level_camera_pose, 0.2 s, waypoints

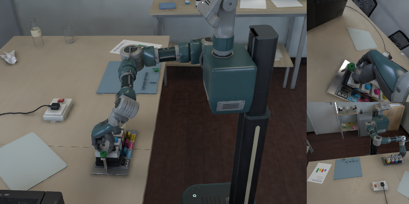R -237 908 998, 0 100 0, -99 0 10, 15, tips 15 25 125, 15 66 125, 6 43 74, -10 40 66, -21 39 60. Base. Camera 1768, -3 57 82, 100 5 0
R441727499500600500401500510015t500500500i500500500m500500500r500500500l500500500 B500500500

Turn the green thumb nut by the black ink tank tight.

R437727496500600500401500510016i500503500m500499500l500501500
